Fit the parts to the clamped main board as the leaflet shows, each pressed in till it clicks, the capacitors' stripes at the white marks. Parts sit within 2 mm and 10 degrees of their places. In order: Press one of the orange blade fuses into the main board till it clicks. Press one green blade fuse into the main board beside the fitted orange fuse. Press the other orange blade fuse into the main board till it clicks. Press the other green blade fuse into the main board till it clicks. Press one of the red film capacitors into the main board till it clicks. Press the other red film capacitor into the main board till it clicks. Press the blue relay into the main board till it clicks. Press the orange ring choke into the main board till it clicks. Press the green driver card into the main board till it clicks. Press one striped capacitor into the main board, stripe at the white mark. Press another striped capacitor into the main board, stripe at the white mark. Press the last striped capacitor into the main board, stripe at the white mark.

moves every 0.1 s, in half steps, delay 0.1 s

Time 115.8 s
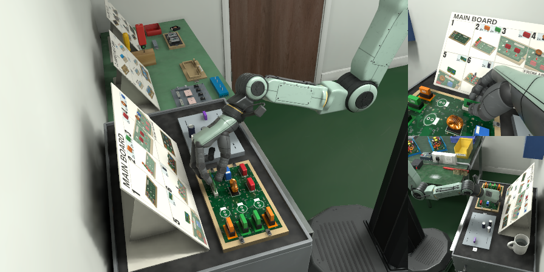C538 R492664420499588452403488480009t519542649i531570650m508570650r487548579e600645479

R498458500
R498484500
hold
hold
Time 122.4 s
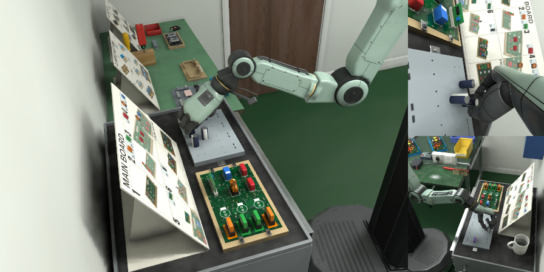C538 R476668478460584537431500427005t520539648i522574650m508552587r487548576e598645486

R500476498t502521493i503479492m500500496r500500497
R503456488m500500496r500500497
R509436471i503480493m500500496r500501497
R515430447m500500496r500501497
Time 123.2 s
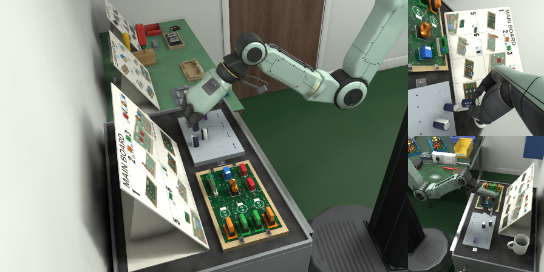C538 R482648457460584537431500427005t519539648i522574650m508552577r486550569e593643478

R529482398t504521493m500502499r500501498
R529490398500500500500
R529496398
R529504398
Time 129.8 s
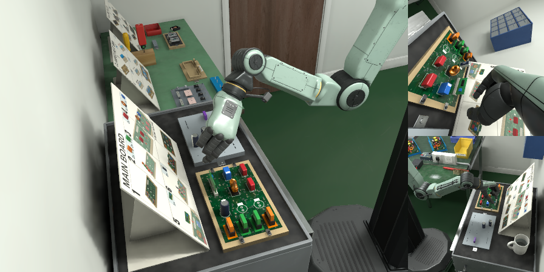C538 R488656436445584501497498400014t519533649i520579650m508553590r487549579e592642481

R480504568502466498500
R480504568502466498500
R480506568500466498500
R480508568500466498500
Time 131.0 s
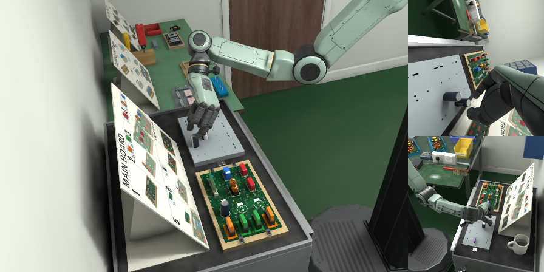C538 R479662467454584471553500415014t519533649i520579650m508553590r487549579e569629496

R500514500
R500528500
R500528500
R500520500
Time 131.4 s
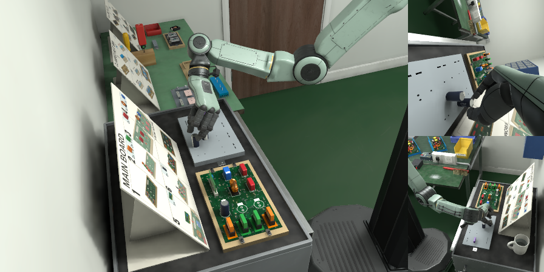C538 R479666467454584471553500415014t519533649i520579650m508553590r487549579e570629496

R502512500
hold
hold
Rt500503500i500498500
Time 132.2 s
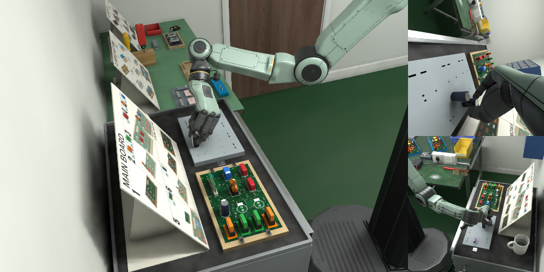C538 R480668467454584471553500415008t519537649i521576651m508553590r487549579e570630496

Rt501512496i502488496m500500497r500500498
Rt502520493i503480493m500499496r500500496
Rt503523492i504478492
R500498500m500500496r500500497
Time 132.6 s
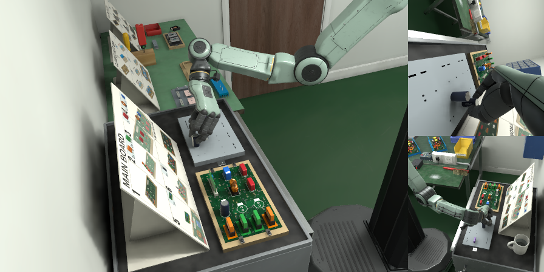C538 R480668467454584471553500415005t519539648i521574650m508552586r487549576e570630496

R500484500m500500496r500500497
R500468496500502500500i503478492m500500496r500500497
R508452481500512500500m500500496r500501497
R518442461500524500500m500500496r500501497
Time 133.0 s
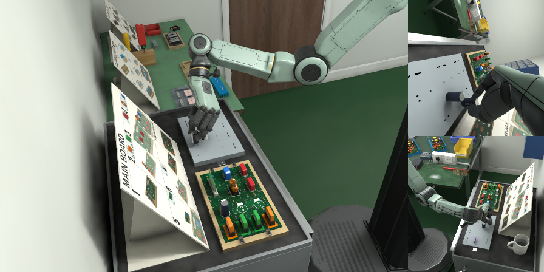C538 R480662466453584473549500413005t519540648i522574650m508552581r487549572e571631495

R525448450500532500500
R527462444500534500500m500501497r500501497
R527474442500536500500
R525480442498536500500
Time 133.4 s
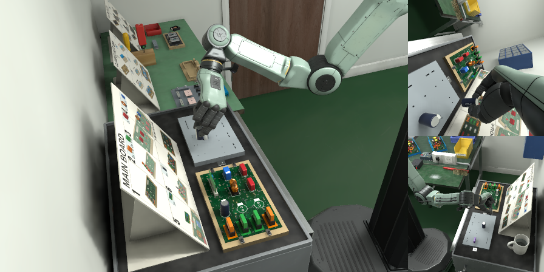C538 R485652455448584487525501403005t519540648i522574650m508553577r487550569e581637489

R525484442498536500500m500501499r500501499
R525488442500536502500
R525490442500536502500
R525492442500536502500
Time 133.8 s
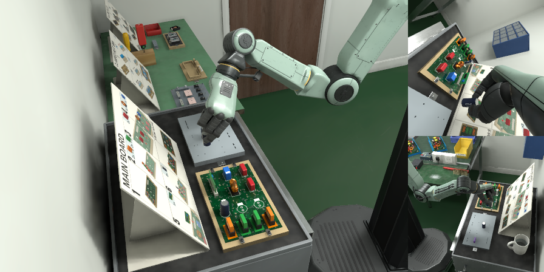C538 R491650442446584502496500400005t519540648i522574650m508554576r486551568e591642482

R525496442500536502500
R525498444498534500500
R523500444498534500500
R523500444500536502500
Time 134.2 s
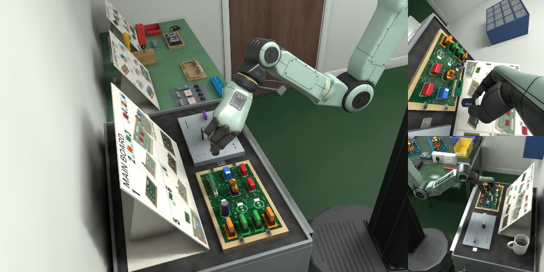C538 R496649430449584517469500405005t519540648i522574650m508554576r486551568e599644476

R525504442500536502500
R523506442500536500500t505522492
R523510444500536500500
R523512444500536500500
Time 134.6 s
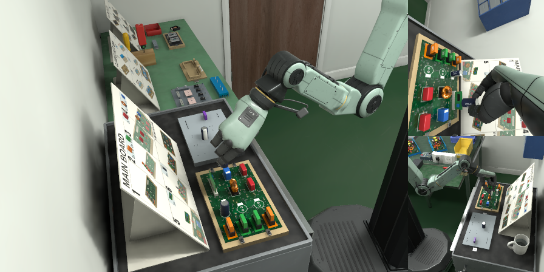C538 R502650418456584531443500418005t520540648i522574650m508554576r486551568e602644468

R523516444500536500500
R521520444500536500500
R521528444500534500500
R521534446500534502500
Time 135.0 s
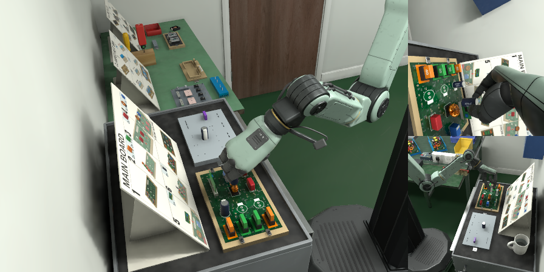C538 R506654408465584541425500434005t520540648i522574650m508554576r486551568e602643461

R518544457500528500500
R513548469500518500500
R507538485500510500500
R502524496
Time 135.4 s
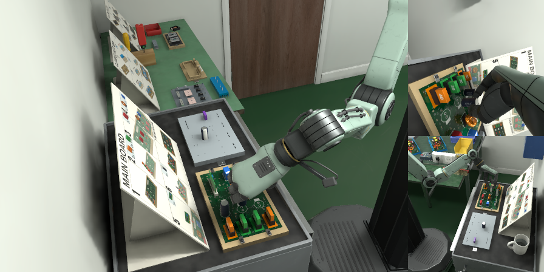C538 R510665399473584547413500450005t520540648i522574650m508554576r486551568e603640453

R500512500
hold
R500502500
hold
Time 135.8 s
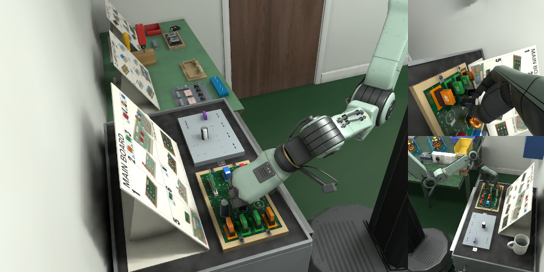C538 R510666399473584547413500450005t520540648i522574650m508554576r486551568e603641454

hold
hold
R502500502499500506500
R502500504499502512500
R502502502499502510500
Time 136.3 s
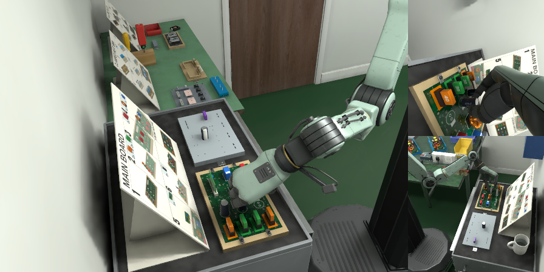C538 R510667399471583547413497450005t520540648i522574650m508554576r486551568e604641455

R502502500
R500504500
R500506500
R500508500
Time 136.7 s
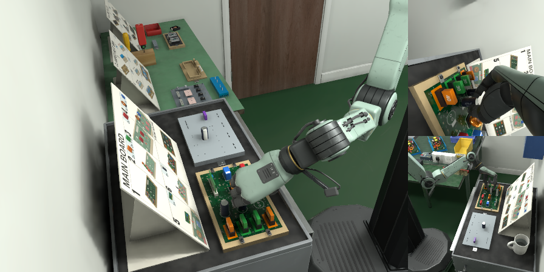C538 R510667399468583547413495451005t520540648i522574650m508554576r486551568e605642455

R500512502
R500514502
R502518502
R502520500t506521493i503478492
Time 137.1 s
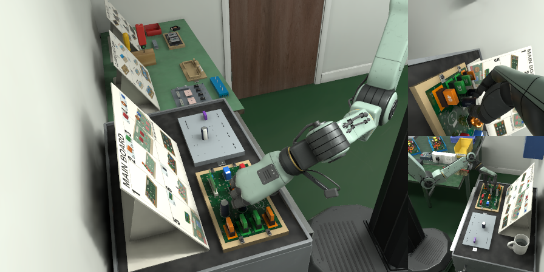C538 R510668399468583546413494451005t519540648i522574650m508554576r486551568e605642455

R500520502
R500520502
R500516502
R500516502
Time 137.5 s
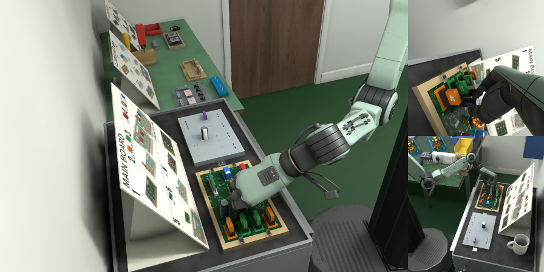C538 R510669399468582546413494451005t519540648i521574650m508554576r486551568e606642455

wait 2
R500510502
R498504502t505516496i502483495
R498502502t502505499i501494499
Rt499500500i500501500
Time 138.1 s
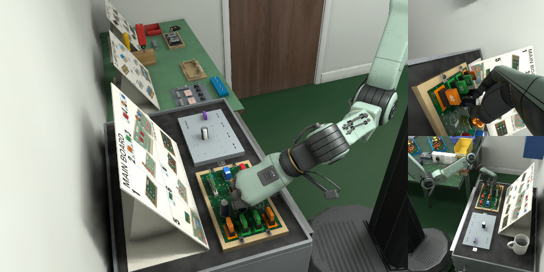C538 R510669399468583547413494451006t519539648i521574650m508554576r486551568e605642455

hold
Rt500500499i500501499
Rt500499500
Rt501498500i500501500
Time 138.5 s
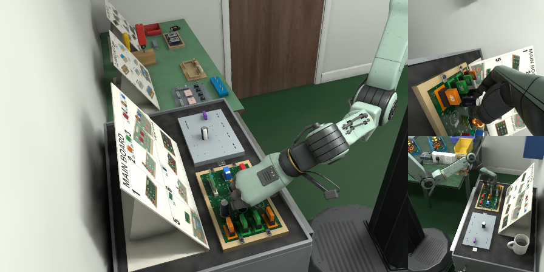C538 R510669399468583547413495451008t518538648i521577650m508554576r486551568e605642456

hold
hold
R500498500t500499500m500499503r500499503
R500494500t500499500m500498505r500498507
R500482500t500499500m500499509r500497508
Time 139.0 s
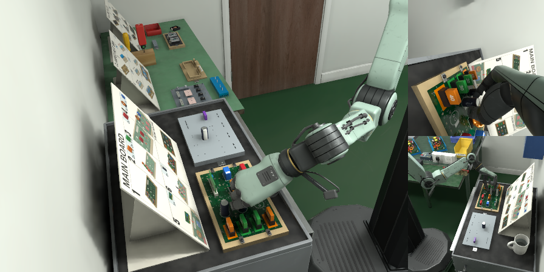C538 R510669400468583547413495451011t519536648i521578650m508553578r487551569e605642456

R500470504t500498500i499502500m500501506r500498507
R492460523500510500500t500498500m500500504r500499505
R482456547500522498500m499500503r500500503
R474466564500530498500
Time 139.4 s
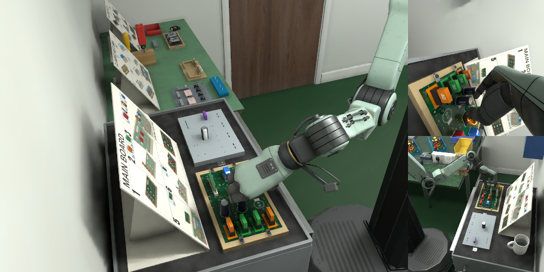C538 R509662403471583548411495455013t519534648i520579650m508553585r487548578e603641454

R469480576500534498500m500500503
R469488580500534498500r500500501
R471490580500536498500m500500502
R471492580500536498500
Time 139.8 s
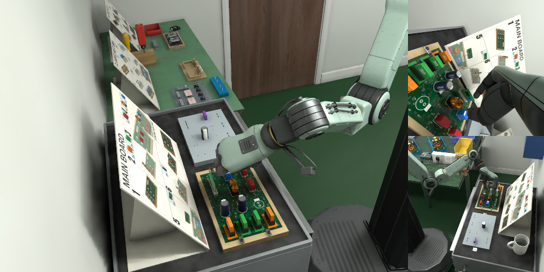C538 R503657420485584553402496479013t519534648i520580650m508552588r487548580e597639455

R471494580500536498500
R469496580500536498500
R469498580500534498500
R471500580500534500500
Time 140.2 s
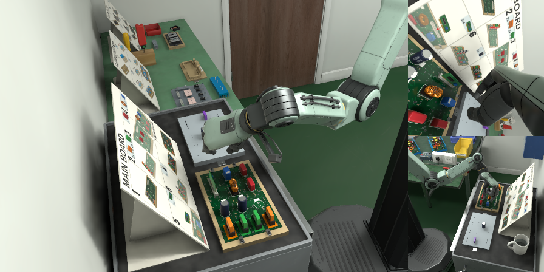C538 R497656438502584554400498507013t519534648i520580650m508552589r487548580e590637457

R471500580500536500500
R471502580500536498500
R471504580500534498500
R471508582500534500500
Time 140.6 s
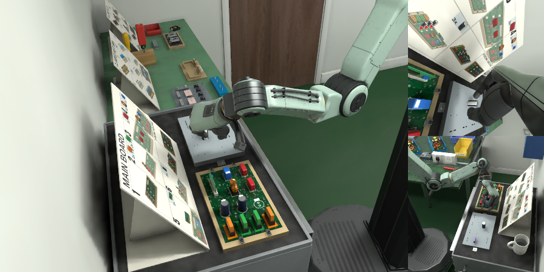C538 R492657456518584551406499534013t519534648i520580650m508552589r487548580e581633460

R471510578498532500500
R476514566498528500500
R481518553500522500500
R489518531500512500500
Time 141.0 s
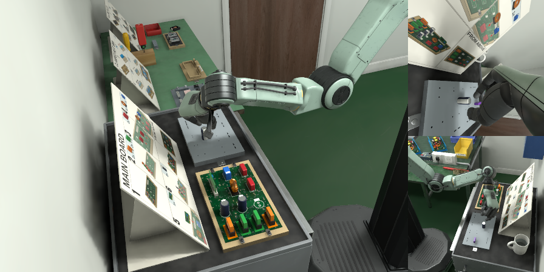C538 R486660472530585544416501555013t519534648i520580650m508552589r487548580e573629464

R497514514500504502500
R500508502502502502500
R500504500
hold
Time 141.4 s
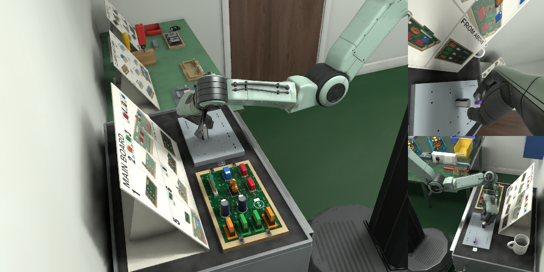C538 R485662475531585543419500559013t519534648i520580650m508552589r487548580e573629465

hold
hold
R502514500
R502526500
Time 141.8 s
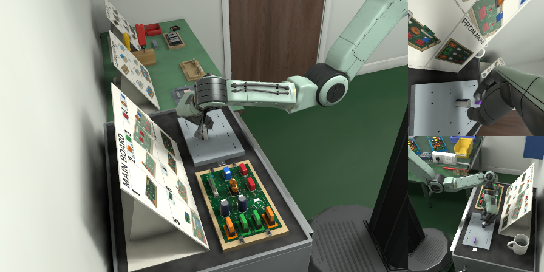C538 R485663475531585543419500559013t519534648i520580650m508552589r487548580e573629465

R500528500
R500522500
hold
R500502500
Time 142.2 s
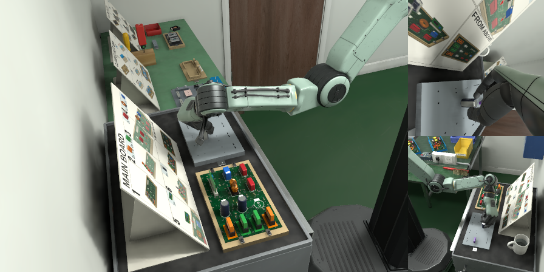C538 R485668475531585543419500559013t519534648i520580650m508552589r487548580e574630465

Rt500501500i500498500
Rt501504500i501495500
hold
Rt500504500i500495500
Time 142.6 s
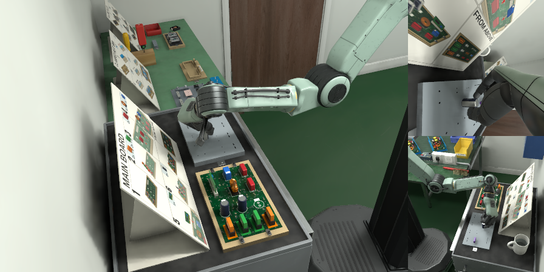C538 R485668475531585543419500559010t519536648i521577650m508552589r487548580e574630465

Rt500500501i500495500
Rt500503499i500496499r500500499
Rt501512496i502488496m500500497r500500497
Rt502521493i503482493m500500496r500500496
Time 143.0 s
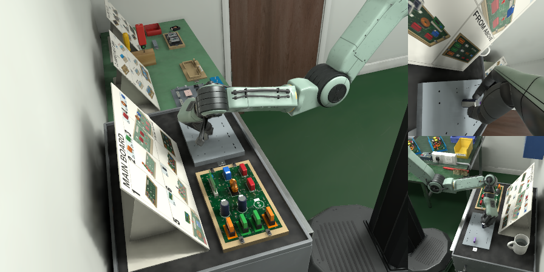C538 R485668475531585543419500559008t519536649i521574650m508552589r487548579e574630465

R500498500t502522493i503480493r500500496
R502486498500498500500t502522493i503479492m500500496r500500496
R503472494500494500500m500500496r500500497
R510468483500480500500i504479492m500500496r500501497
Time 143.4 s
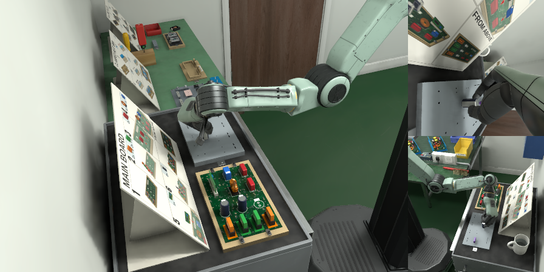C538 R485666474530585544418500557005t519538648i521573650m508553584r487548574e574630465

R516474473500468500500m500500496r500501497
R519482470500464500500
R519486472500464500500m500500496r500501497
R519488472500464498500
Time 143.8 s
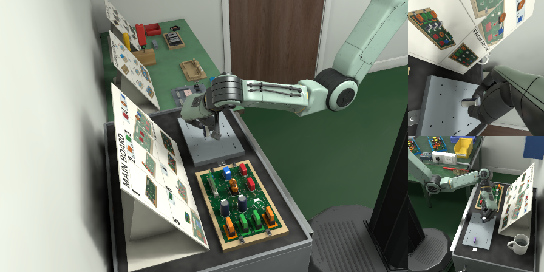C538 R488661469519585549407499536005t519538648i522573650m508553579r487549571e583636466

R517492471500464498500
R517492471500466500500t503521493m500501498r500501498
R519494472500466500500
R519494472500464500500
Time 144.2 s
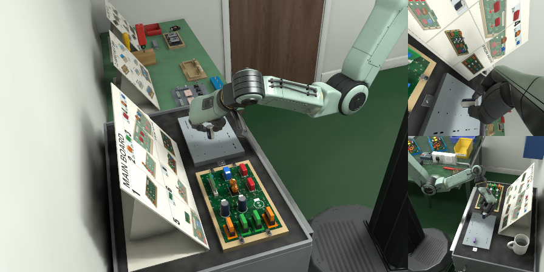C538 R491659462505585553400500510006t519538648i522573650m508553576r486551568e592641468

R519494472500464500500
R519496472500464500500
R518498474498464500500
R516496473498464500500
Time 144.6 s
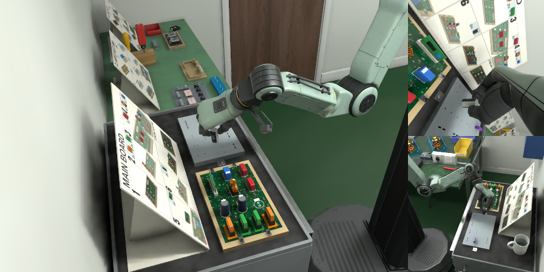C538 R495657456490584553402500481006t519538648i522573650m508554576r486551567e600644471

R516496473500464500500
R518498474500464500500
R518498474500464498500
R516498475498464498500
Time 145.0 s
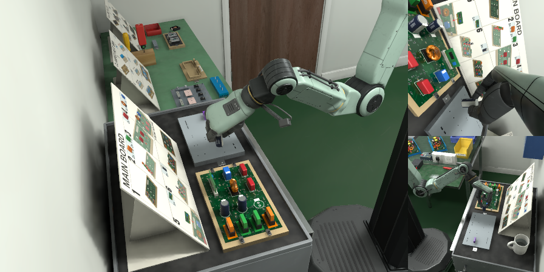C538 R498657449475584548411500454006t519538648i522573650m508554576r486551567e606646474

R516498475498464500500
R516500475500466500500
R516500473500466500500
R516500473498464500500
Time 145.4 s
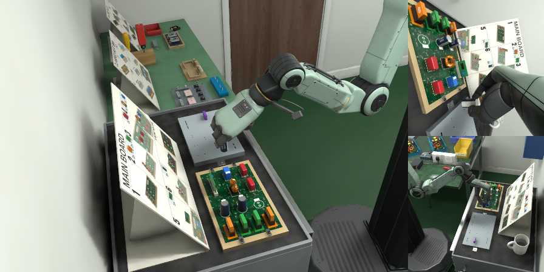C538 R501656443463584540427500432006t519538648i522573650m508554576r486551567e610648477

R516500475498464500500
R516500475498464498500
R516500475500464498500
R516500475500464500500t504521493r500501500
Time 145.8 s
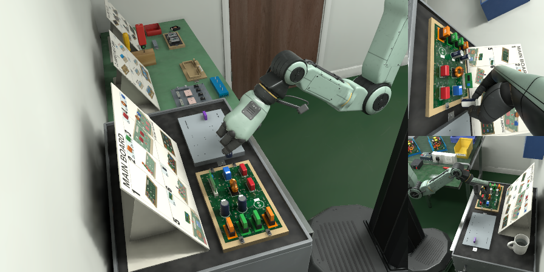C538 R505656437454585527449500414006t519538648i522573650m508554576r486551567e611648479

R516502475498464500500
R514502475498464500500
R514502475500464498500
R514502475500464498500
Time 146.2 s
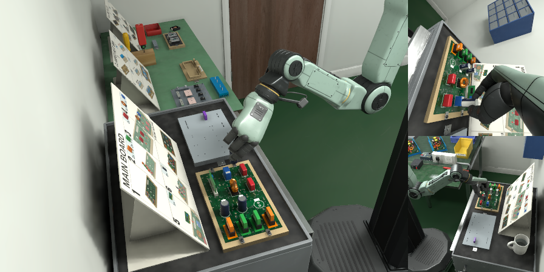C538 R508656430448584513475500403006t520538648i522573650m508554576r486552567e611648480

R512502477500464500500
R514502477500464500500
R514502475498464498500
R514502475498464498500
